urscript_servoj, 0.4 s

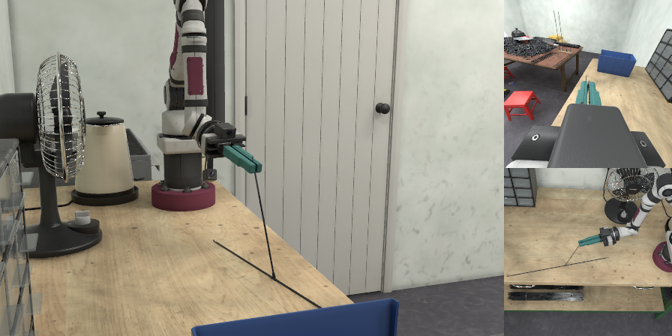R joints 3 35 139 8 -86 27, 488 40 194, 95 22 -20, 23 -97 0, 3. Camera 1444 -264 398, -93 30 -20, 30 95 0
servoj([0.0574, 0.6136, 2.4203, 0.1408, -1.5008, 0.4724])
rq_move(246)

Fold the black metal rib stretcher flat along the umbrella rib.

servoj([0.0220, 0.3824, 2.4712, -0.0486, -0.8963, 0.2888])
rq_move(236)
